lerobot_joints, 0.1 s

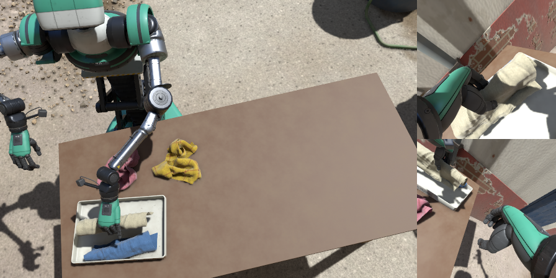R joints 101 74 -88 129 55 -68 61, 503 -228 994, 14 0 -99, 99 1 14, 40, tips 15 19 124, 21 74 125, 4 74 125, -13 74 122, -28 77 109. L joints 80 11 -65 50 38 -52 35, 754 53 909, 19 -2 -98, -97 13 -19, 26, tips 19 -15 125, 20 -58 126, 3 -54 127, -12 -52 122, -28 -89 109. Torso joints 230. Base. Camera 1007 488 2154, -42 -5 -91, 4 100 -7
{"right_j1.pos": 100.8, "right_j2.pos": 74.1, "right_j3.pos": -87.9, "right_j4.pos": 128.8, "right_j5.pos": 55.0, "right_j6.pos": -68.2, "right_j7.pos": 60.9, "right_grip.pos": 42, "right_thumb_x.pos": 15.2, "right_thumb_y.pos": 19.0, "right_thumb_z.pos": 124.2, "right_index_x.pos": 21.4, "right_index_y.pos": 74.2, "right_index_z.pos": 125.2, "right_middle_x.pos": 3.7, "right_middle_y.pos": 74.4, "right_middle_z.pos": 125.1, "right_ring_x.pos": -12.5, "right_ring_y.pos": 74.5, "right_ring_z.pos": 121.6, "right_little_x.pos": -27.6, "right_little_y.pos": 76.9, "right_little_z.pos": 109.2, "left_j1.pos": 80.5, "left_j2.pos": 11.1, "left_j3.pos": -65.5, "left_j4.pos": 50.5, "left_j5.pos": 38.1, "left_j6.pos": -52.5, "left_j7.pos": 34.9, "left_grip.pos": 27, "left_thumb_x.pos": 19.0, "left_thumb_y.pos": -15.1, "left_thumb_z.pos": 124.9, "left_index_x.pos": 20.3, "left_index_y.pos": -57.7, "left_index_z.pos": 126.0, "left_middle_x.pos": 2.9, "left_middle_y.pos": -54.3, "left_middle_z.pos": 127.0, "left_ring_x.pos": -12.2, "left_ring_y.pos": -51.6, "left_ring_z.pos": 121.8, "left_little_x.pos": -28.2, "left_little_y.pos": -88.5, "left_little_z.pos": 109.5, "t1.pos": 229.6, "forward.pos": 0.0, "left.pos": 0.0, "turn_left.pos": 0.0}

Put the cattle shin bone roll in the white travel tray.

{"right_j1.pos": 100.9, "right_j2.pos": 74.2, "right_j3.pos": -87.9, "right_j4.pos": 128.9, "right_j5.pos": 55.0, "right_j6.pos": -68.2, "right_j7.pos": 60.9, "right_grip.pos": 41, "right_thumb_x.pos": 14.8, "right_thumb_y.pos": 18.9, "right_thumb_z.pos": 124.1, "right_index_x.pos": 21.4, "right_index_y.pos": 74.3, "right_index_z.pos": 125.1, "right_middle_x.pos": 3.7, "right_middle_y.pos": 74.6, "right_middle_z.pos": 125.0, "right_ring_x.pos": -12.5, "right_ring_y.pos": 74.6, "right_ring_z.pos": 121.4, "right_little_x.pos": -27.6, "right_little_y.pos": 77.1, "right_little_z.pos": 109.1, "left_j1.pos": 79.6, "left_j2.pos": 8.9, "left_j3.pos": -65.7, "left_j4.pos": 45.3, "left_j5.pos": 36.7, "left_j6.pos": -47.5, "left_j7.pos": 34.4, "left_grip.pos": 12, "left_thumb_x.pos": 16.8, "left_thumb_y.pos": -43.2, "left_thumb_z.pos": 118.8, "left_index_x.pos": 20.1, "left_index_y.pos": -43.7, "left_index_z.pos": 121.0, "left_middle_x.pos": 4.3, "left_middle_y.pos": -44.2, "left_middle_z.pos": 121.9, "left_ring_x.pos": -12.4, "left_ring_y.pos": -49.0, "left_ring_z.pos": 121.3, "left_little_x.pos": -28.0, "left_little_y.pos": -90.0, "left_little_z.pos": 108.6, "t1.pos": 229.7, "forward.pos": -0.1, "left.pos": 0.2, "turn_left.pos": 0.0}
